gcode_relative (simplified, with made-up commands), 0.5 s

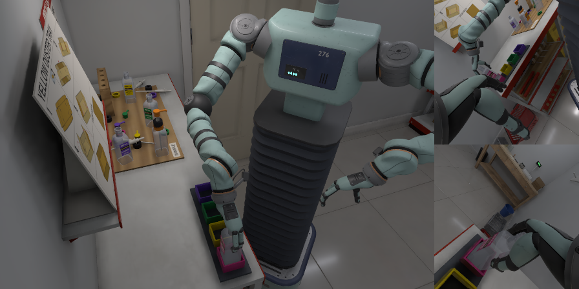R 556 -20 130, 1 -3 -100, 70 71 -2, 46, tips 13 10 105, 18 69 105, 4 70 105. L 337 211 182, 0 0 -100, -50 87 0, 81, tips 13 10 103, 18 -89 104, 3 -90 105. Base. Camera 1014 160 879, -68 -34 -65, -46 89 1

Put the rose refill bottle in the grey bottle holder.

T1 G91 G1 X-0.1 Y-0.4 Z-12.7 A0.0 B0.0 C0.0 S31.7
